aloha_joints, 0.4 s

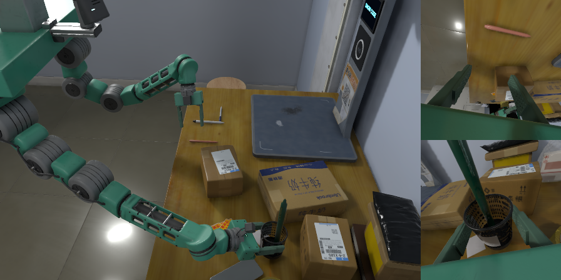R joints 22 42 23 20 83 -51 113, 811 -390 91, 89 34 -30, 36 -93 2, 75. L joints -3 -7 62 69 147 148 -137, 497 109 128, 12 -42 -90, 99 -2 14, 77. Torso joints 130. Base. Camera 659 -985 963, -6 77 -64, 100 7 0
[-0.054, -0.114, 1.074, 1.197, 2.559, 2.576, -2.391, 0.74, 0.378, 0.729, 0.408, 0.341, 1.449, -0.883, 1.975, 0.72, 0.130, 0.000, 0.000, 0.000]

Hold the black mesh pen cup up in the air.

[-0.068, -0.116, 1.025, 1.268, 2.537, 2.551, -2.245, 0.23, 0.374, 0.438, 0.726, 0.491, 1.426, -1.117, 2.191, 0.67, 0.132, 0.000, 0.000, 0.000]
